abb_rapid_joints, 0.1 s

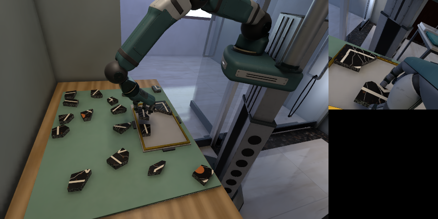R joints -39 69 71 75 -152, 446 271 74, 15 -24 -96, -96 -28 -8, 25, tips 15 19 124, 15 73 125, 6 44 63. Torso joints 808. Base. Camera 261 866 515, 13 -82 -56, -97 -23 11
MoveAbsJ [-38.6,69.2,70.8,75.3,-151.5], vmax, fine, tool0;
g_MoveTo 24.7;
Set_thumb [14.9,18.8,124.3];
Set_index [15.4,72.8,125.2];
Set_middle [6.3,44.3,63.1];
Set_torso [808.3];
Set_base [0.0,0.0,0.0];

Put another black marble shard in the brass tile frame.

MoveAbsJ [-39.2,71.8,66.8,78.9,-156.7], vmax, fine, tool0;
g_MoveTo 9.3;
Set_thumb [16.2,29.2,122.1];
Set_index [16.4,62.8,123.3];
Set_middle [6.3,43.8,63.7];
